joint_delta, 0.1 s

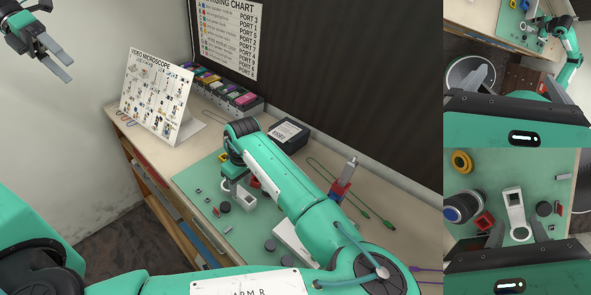R joints 88 56 -90 112 -92 89 164, 536 -274 73, 0 0 -100, -95 31 0, 47. L joints 104 58 -57 123 -55 80 -110, 405 145 406, 13 -64 -76, -17 -77 62, 110. Torso joints 587. Camera 132 -470 651, 62 40 -68, 52 -85 -3

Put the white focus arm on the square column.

R493500498500494494501500
